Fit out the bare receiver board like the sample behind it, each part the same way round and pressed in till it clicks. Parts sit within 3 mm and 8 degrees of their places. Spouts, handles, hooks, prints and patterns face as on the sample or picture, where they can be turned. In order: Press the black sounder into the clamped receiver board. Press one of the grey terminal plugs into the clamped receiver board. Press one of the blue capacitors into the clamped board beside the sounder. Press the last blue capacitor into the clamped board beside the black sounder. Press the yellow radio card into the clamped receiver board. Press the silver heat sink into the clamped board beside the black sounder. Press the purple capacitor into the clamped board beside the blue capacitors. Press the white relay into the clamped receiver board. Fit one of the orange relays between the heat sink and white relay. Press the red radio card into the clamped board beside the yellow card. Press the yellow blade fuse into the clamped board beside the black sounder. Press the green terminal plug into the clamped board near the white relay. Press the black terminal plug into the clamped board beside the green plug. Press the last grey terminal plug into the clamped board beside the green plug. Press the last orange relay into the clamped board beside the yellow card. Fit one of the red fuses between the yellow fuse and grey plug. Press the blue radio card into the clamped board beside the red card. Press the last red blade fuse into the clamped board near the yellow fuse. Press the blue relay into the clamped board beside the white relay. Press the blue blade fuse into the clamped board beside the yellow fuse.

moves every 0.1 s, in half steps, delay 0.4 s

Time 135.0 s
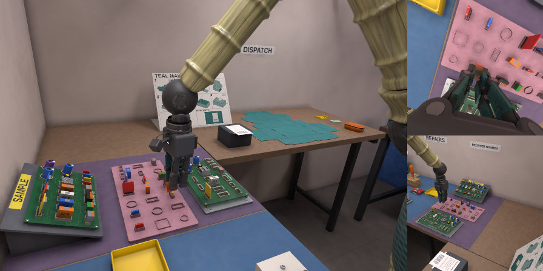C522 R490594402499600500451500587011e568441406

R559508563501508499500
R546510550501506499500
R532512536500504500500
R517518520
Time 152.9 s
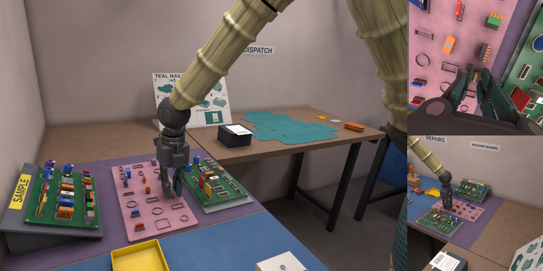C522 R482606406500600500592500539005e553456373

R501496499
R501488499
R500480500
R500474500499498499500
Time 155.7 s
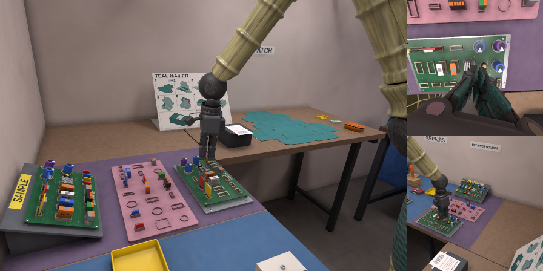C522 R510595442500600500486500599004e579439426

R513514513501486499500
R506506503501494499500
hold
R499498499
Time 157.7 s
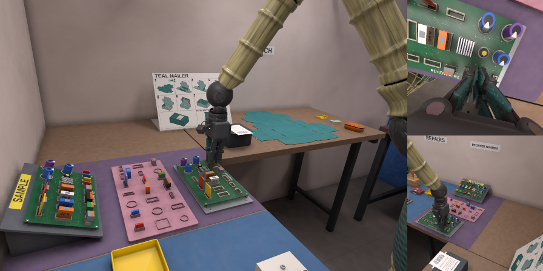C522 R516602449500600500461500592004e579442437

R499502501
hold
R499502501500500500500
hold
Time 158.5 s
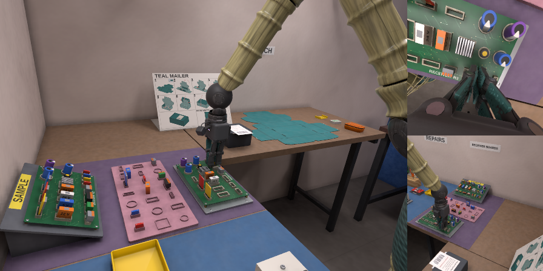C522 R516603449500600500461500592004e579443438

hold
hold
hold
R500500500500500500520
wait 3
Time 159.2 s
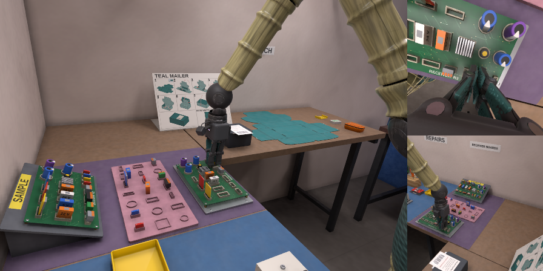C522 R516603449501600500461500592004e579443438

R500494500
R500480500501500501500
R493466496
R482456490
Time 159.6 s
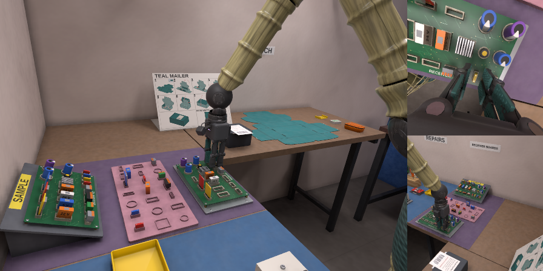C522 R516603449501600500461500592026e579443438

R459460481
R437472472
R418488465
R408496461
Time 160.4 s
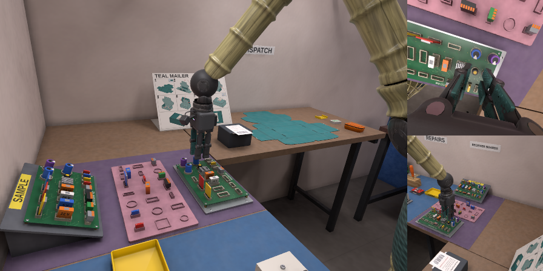C522 R497593442500600501461500592026e575443431

R434524472
R456522481
R476516490
hold
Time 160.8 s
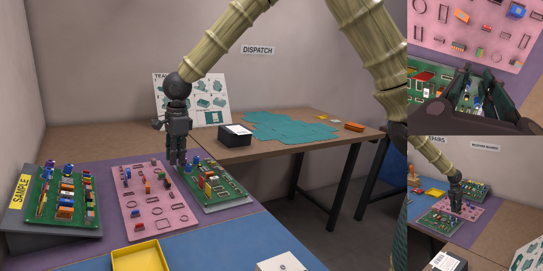C522 R478597433501600501461500592026e561451425

hold
hold
hold
R501512499
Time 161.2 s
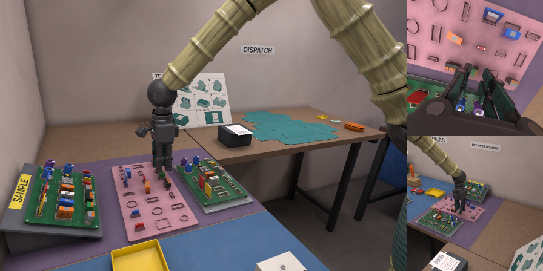C522 R472600431500600501461500592026e556455424

R500522497
R500526497
R501522499
R501516499
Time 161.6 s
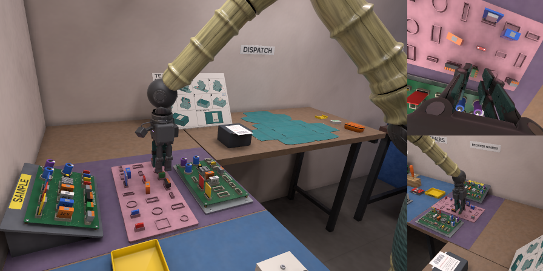C522 R472601431500600500461500592026e555456424

R500510500
R500506500
hold
hold
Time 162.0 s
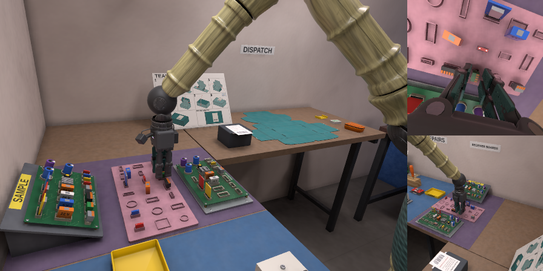C522 R472606430500600500461500592026e553458424

hold
R499500499500498500474
hold
hold
R501498499
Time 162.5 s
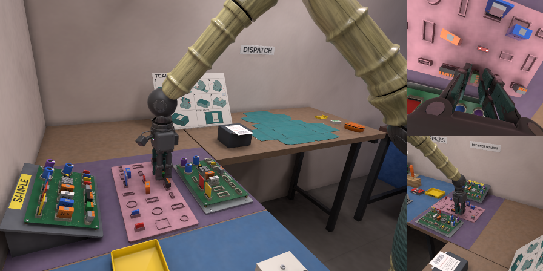C522 R472607431500600500461499592026e553458424

hold
hold
R500494500
R500482500
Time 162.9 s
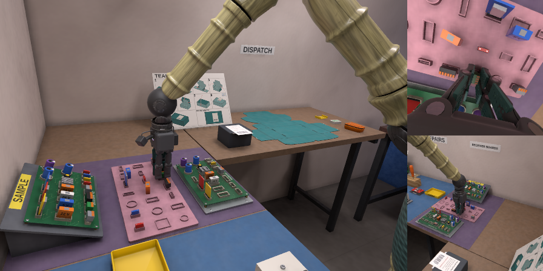C522 R472607431500600500460500592014e553459424

R503472500500502500500
R504470499500504500500
R513472496500510500500
R526474495499518499500
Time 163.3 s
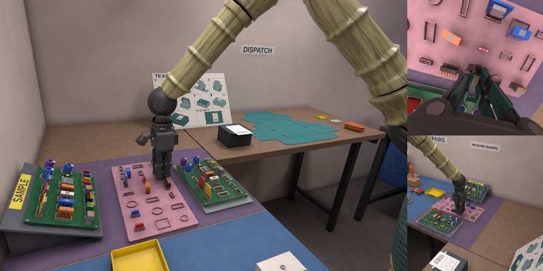C522 R472605431500600500460500592014e553458424

R537476492499528499500
R544476491500534500500
R548478489500536500500
R548478489500538500500
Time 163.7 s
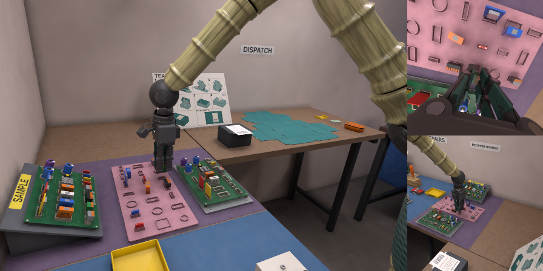C522 R475599430500600500467500594014e558453422

R548480489500538500500
R548482489500538497500
R548484489500538497500
R548486489500538500500
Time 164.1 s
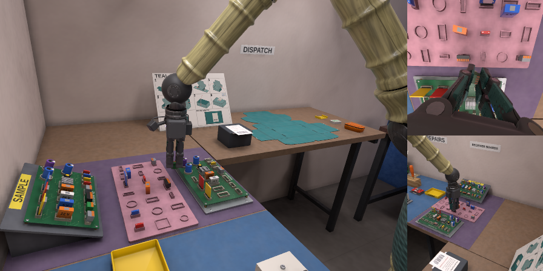C522 R485594428499600500494500600014e564446415

R547488491500538500500
R548492489499538499500
R548496489499536499500
R548500489500536500500
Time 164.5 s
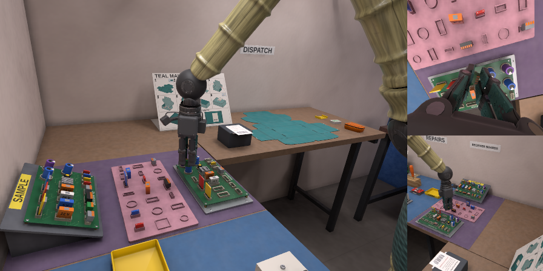C522 R495591426499600500523500597014e571440407

R548502489500538500500
R548506489501538499500
R547508491500538497500
R548510489499538499500
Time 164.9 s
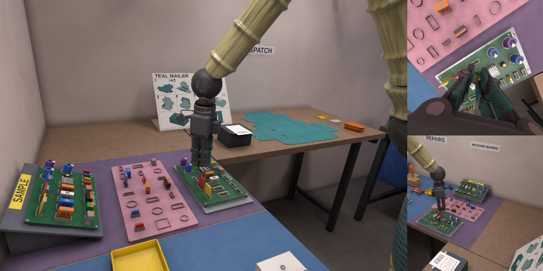C522 R507590423499600500552500585014e576436399

R548512489500538500500
R548516489500538500500
R547520491500536500500
R543524492500532500500
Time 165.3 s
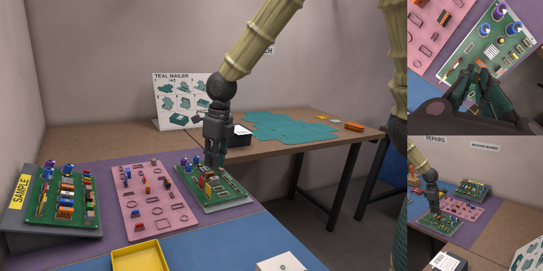C522 R516591421500600500572500569014e579434392

R535528493500526500500
R523528495499518499500
R511522497499510499500
R504510499500504500500
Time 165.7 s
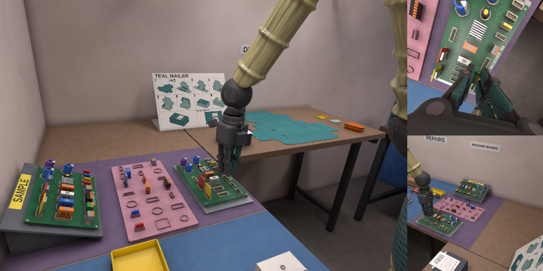C522 R526596419500600500588500548014e579434387

hold
hold
hold
hold
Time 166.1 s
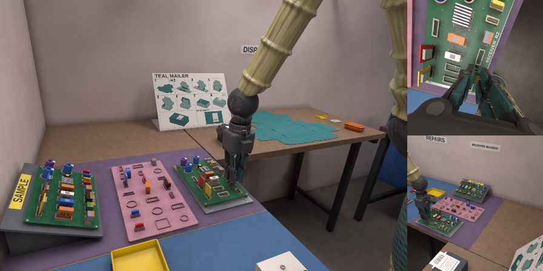C522 R529600419500600500592500539014e577435388

R500502500
R500504500
R500508500
R500510500
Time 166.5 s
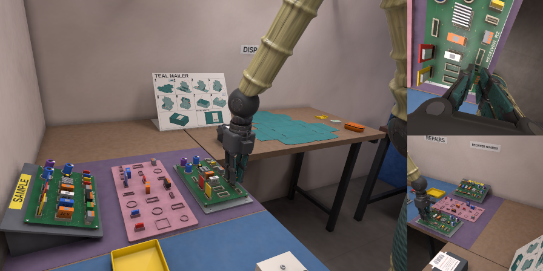C522 R529600419500600500592500540014e577435388

R501512499
R499512499
R499514499
R499516499
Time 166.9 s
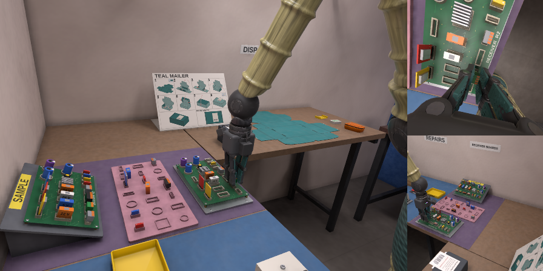C522 R529602419500600500592500540014e576436389

R500520500
R500522500
R500522500
R499526499
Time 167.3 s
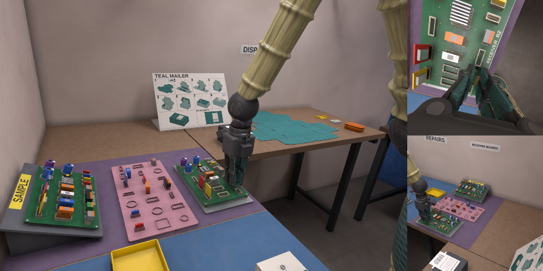C522 R529603419500600500592500540014e574437389

R499532499
R500536500
R497502500
hold
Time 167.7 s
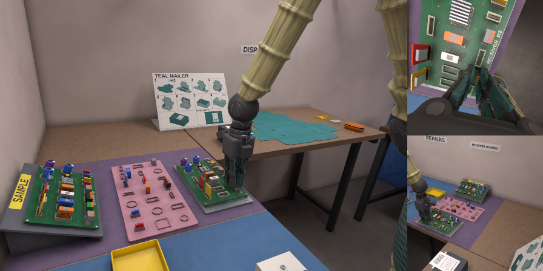C522 R529603419500600500592500540014e574437390

hold
hold
hold
hold
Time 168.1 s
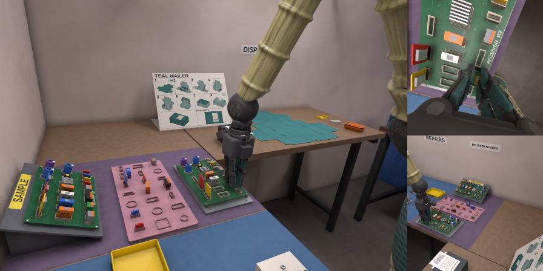C522 R529603419501600500592499540014e574437389

R500500500500500500500
hold
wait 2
R500500500500500500512
hold
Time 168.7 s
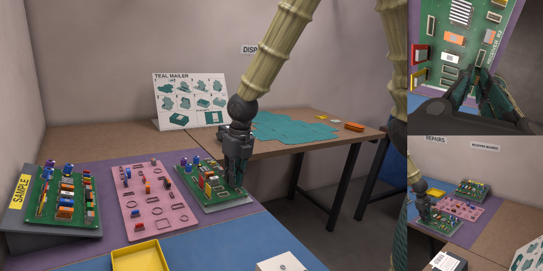C522 R529603419500600500592500540014e574437390

hold
hold
R500496500
R500484497
R496468499
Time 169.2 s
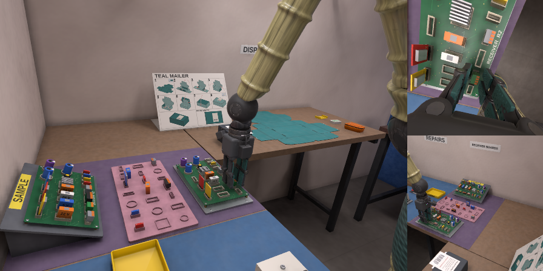C522 R529603419500600500592500540026e574437390

R484454498
R462452498
R429456499
R407466499
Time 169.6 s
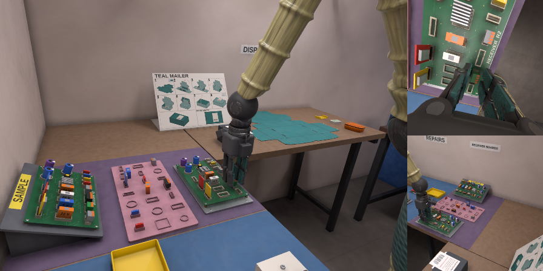C522 R529600419500600500592500540026e577435388

R395476499
R393486499
R393500499
R394518500
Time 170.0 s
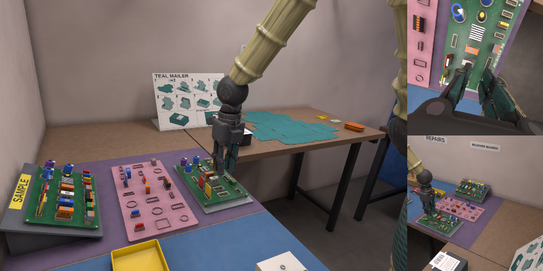C522 R515591419500600500592500540026e577436381

R400538500
R415550499
R442546498
R466532500
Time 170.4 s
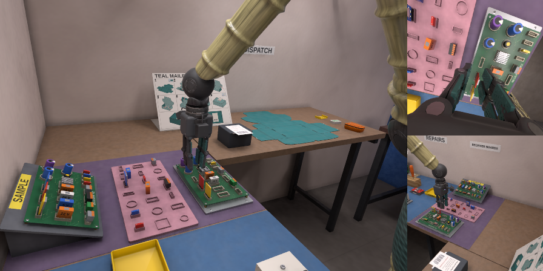C522 R492590418501600500592499540026e565444379

R487514501
hold
hold
hold
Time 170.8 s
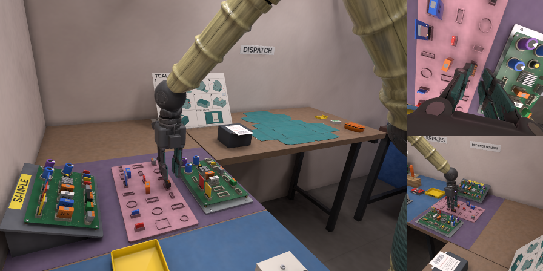C522 R478600418501600500592499540026e553454381

R499510499
R499520499
R499526499
R500524497
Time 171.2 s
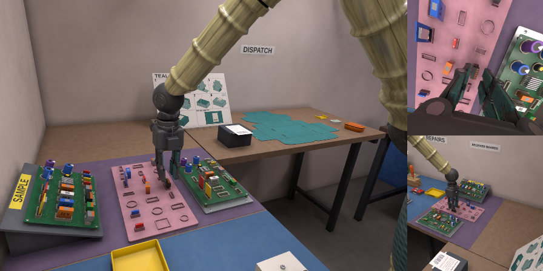C522 R478600418500600500592500540026e552454381

R501518499
R500510500
R500504500
hold
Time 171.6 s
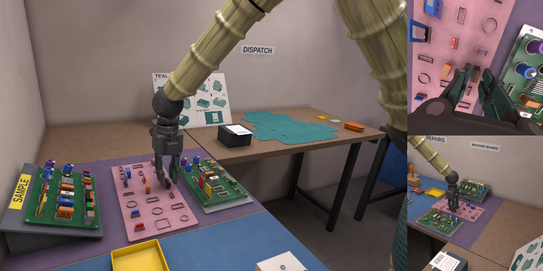C522 R478605418500600500592500540026e550457382

hold
hold
R500500500500500500474
hold
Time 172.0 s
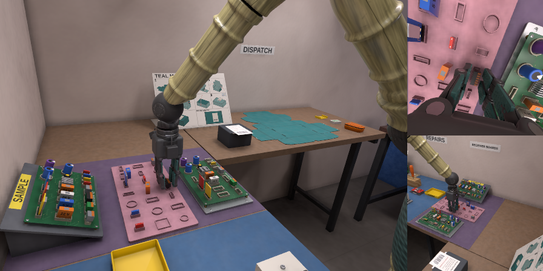C522 R478606418500600500592500540026e549458383

hold
hold
R500492500
R500480500
R503466500
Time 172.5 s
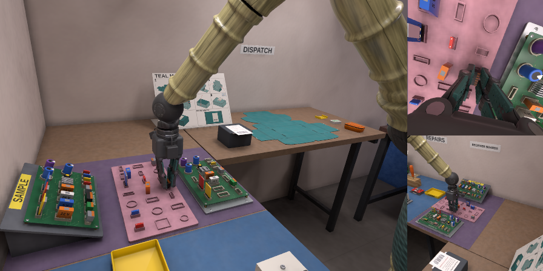C522 R478606418500600500592500540014e549458383

R507456499
R518452502
R534452506
R556456512
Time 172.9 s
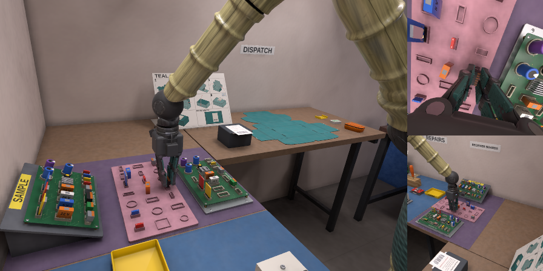C522 R478603418500600500592500540014e551456382

R579460515500500500500
R595470519e562454503
R602484521
R603500519
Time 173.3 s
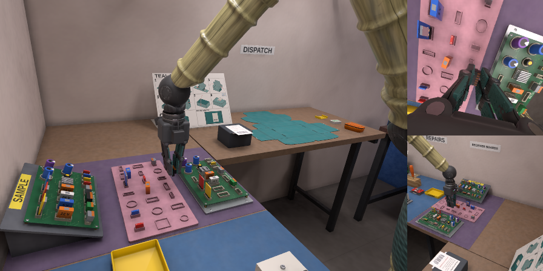C522 R485593420500600500592500540014e560448381

R600514519
R590528518
R576542515
R558546511
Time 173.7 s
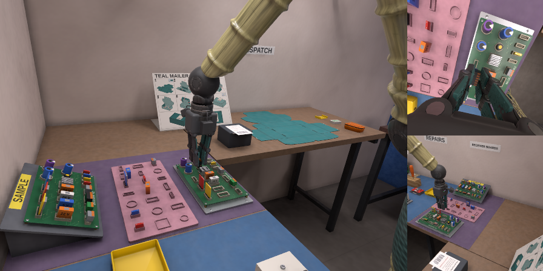C522 R506589424499600500592501540014e573438384

R535540507
R520526503
hold
hold
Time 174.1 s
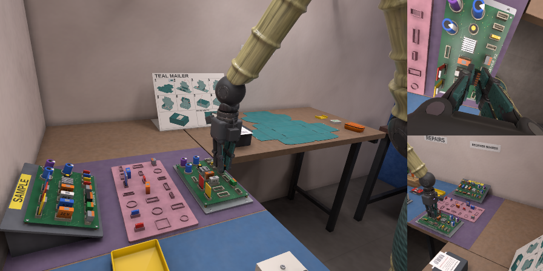C522 R523597427500600500592500540014e576436391

hold
hold
hold
R500502500
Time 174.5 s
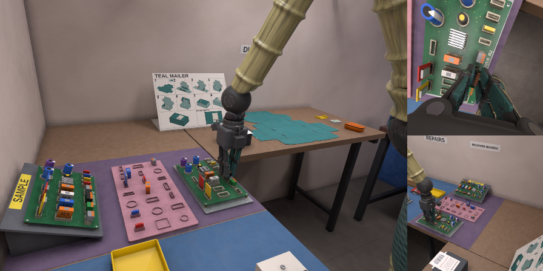C522 R526600428500600500592500540014e574437394

R500504500
R500508500
R500510500
R499512499
R500512500
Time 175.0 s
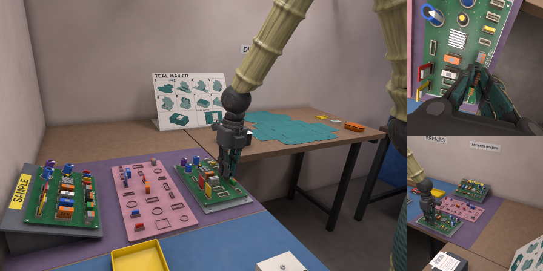C522 R526600428500600500592500540014e574437394

R500514500
R500518500
R500520500
R499524499
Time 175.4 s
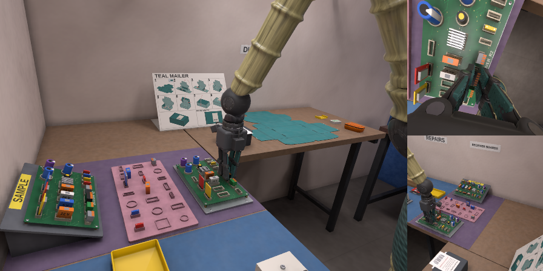C522 R525602428500600500592500540014e573438395

R499526499
R499526499
R500532500
R500536500
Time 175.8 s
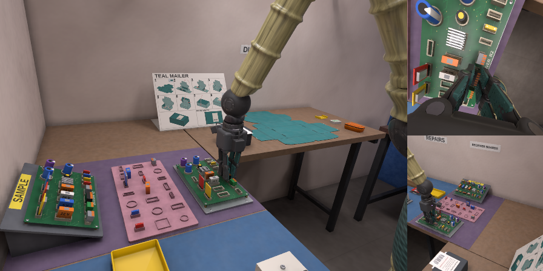C522 R525603428500600500592500540014e572439395

R497502500
hold
hold
hold
